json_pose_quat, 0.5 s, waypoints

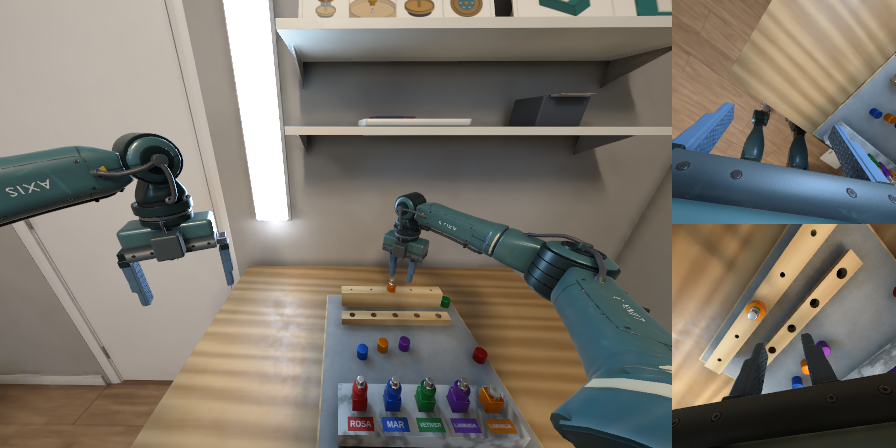R 523 -426 160, 0 0 -100, -89 -46 0, 40. L 492 62 305, 0 0 -100, 0 -100 0, 110. Base. Camera 114 -38 551, 84 -37 -40, -41 -91 0
{"right": {"position": [0.523, -0.426, 0.160], "rotation": [0.001, 0.855, -0.518, -0.002], "gripper": 0.040}, "left": {"position": [0.492, 0.062, 0.305], "rotation": [0.000, -1.000, 0.000, 0.000], "gripper": 0.110}, "base": [0.000, 0.000, 0.000]}

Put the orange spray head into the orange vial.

{"right": {"position": [0.569, -0.437, 0.128], "rotation": [0.004, 0.976, -0.217, 0.002]}}
